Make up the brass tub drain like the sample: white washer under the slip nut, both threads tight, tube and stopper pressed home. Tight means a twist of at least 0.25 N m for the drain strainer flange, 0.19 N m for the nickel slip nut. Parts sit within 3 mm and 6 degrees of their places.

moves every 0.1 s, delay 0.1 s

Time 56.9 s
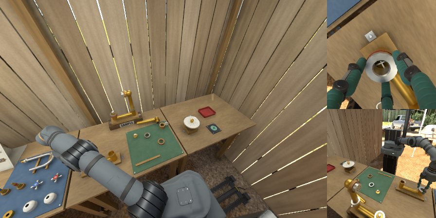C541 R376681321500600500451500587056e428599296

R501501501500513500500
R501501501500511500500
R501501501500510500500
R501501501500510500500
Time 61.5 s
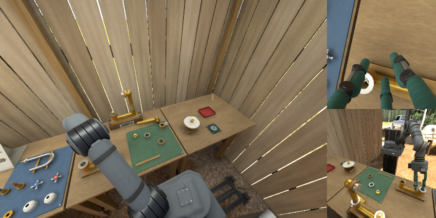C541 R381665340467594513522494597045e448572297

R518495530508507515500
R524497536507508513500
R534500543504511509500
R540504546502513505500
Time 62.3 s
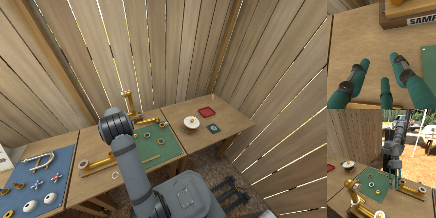C541 R410666375456583535553493584045e465572306

R539519524484509484500e496502545
R539519520483508483500
R539520517482507482500
R536523514484506484500
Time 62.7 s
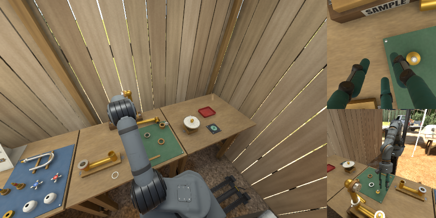C541 R427674385482597517562497578045e464572325

R532527512487505488500
R525526507491504492500
R515520503495503496500
R505512500
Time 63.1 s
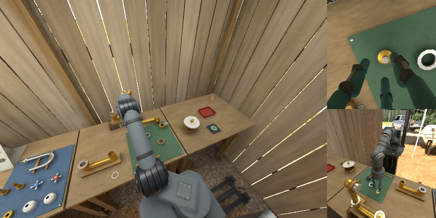C541 R439685389500600500568500573045e463583342

hold
R500501500
R500500500
hold
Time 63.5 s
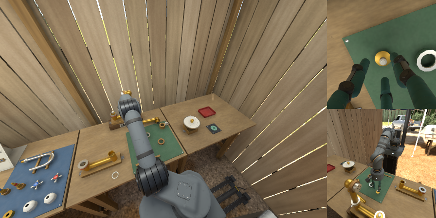C541 R440687390500600500569500573045e463585344

R500503499500498500500
R501509499500495500500
R502516499500492500500
R502522498500492500500
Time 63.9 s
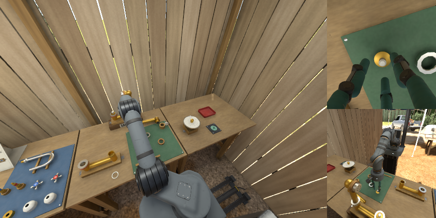C541 R440690390500600500565500576045e463586344

R502523499501493500500
R501516499
R500508500
R500503500
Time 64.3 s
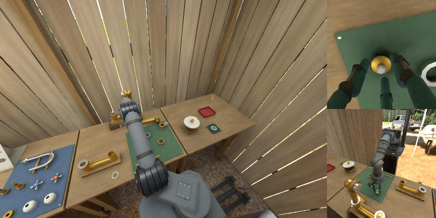C541 R441698389500600500558500581045e462590345

hold
hold
R500500500500500500465
hold
hold
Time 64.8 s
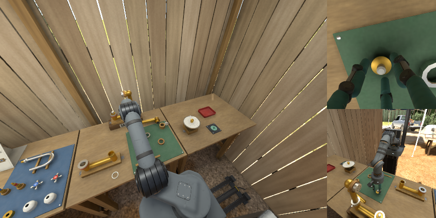C541 R441699389500600501558500581043e462591346

hold
hold
hold
hold
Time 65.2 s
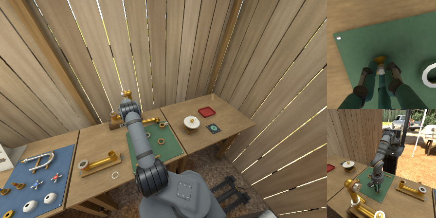C541 R441699389500600500558500581016e462591346

hold
R500500500500500500494
R500500500500500500504
hold
hold
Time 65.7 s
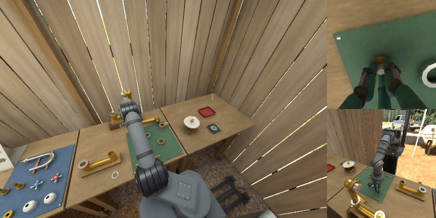C541 R441699389500600500558500581015e462591346

hold
hold
R500490500
R498478498501499501500
R490465491505496504500
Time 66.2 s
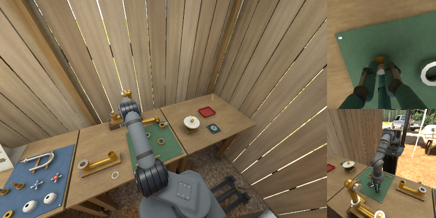C541 R441696389500600501558499581015e463590345

R482457483509494507500
R475457477512493510500
R471463474514492512500
R468468472514491512500
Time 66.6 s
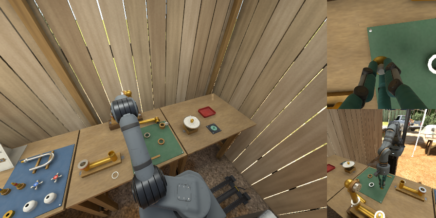C541 R434680383488598513552495585015e465574330

R465470468512489511500
R461473463507488508500
R459477460503487504500
R457481458501487501500
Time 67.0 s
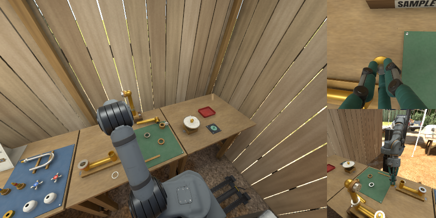C541 R416665366468591526537487592015e466564309

R457485457500487499500e487498474
R458489457497487495500
R461492457494488490500
R465497462492490486500
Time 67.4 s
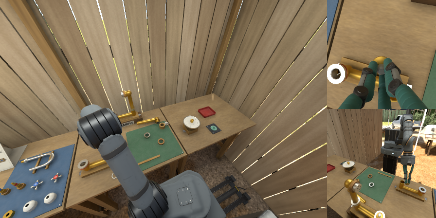C541 R398659347468593518517487598015e460562298

R467500465492491485500
R470502466492492485500
R472504468493494487500
R475508471495495490500
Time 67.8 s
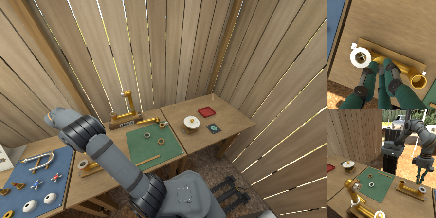C541 R385659331491599504502496600015e444571299

R479512476496496493500
R486513485497497496500
R493512493
R497507498
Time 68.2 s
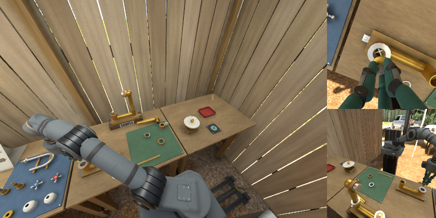C541 R377664322501600500497500600015e431584301

R499502499
hold
hold
R499510501
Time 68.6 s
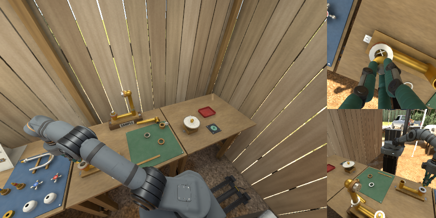C541 R376665321500600499497501600015e431586301

R499520501
R499521500
R499516500
R500511500
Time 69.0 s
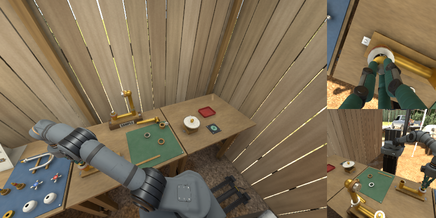C541 R376673321500600499497501600015e430588301

R500509500
R500508500
R500507500
R500504500501500500500
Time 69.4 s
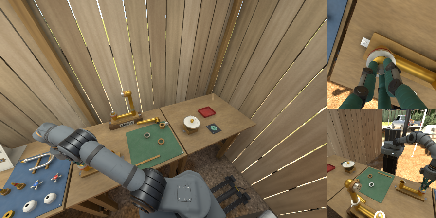C541 R376677321500600499497501600015e429590300

hold
hold
hold
R500503501
R500505501
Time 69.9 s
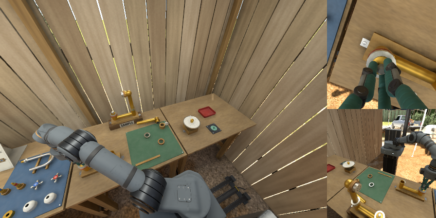C541 R376677321500600500497500600015e429590300

R500507501
R500510501
R500512501
R500513501
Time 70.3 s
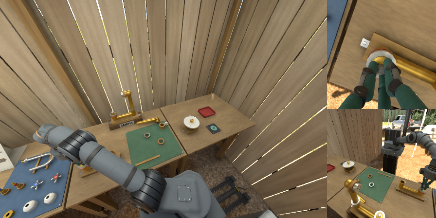C541 R375678322499600500497500600015e428590300

R500514501
R500516501
R500519501
R498502501
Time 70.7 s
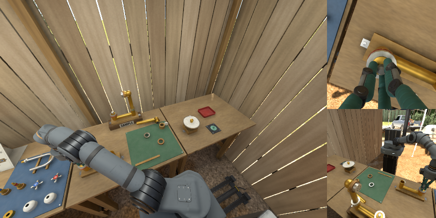C541 R374678322499600501497499600015e427591300

R499502501
R499502501500500500500
hold
hold
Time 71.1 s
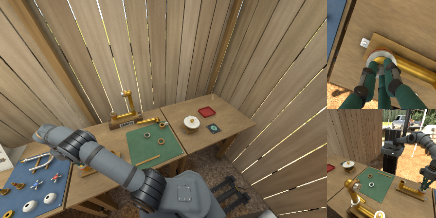C541 R375678321500600500497500600015e428590300

hold
R500500501
R501499501
R501498501
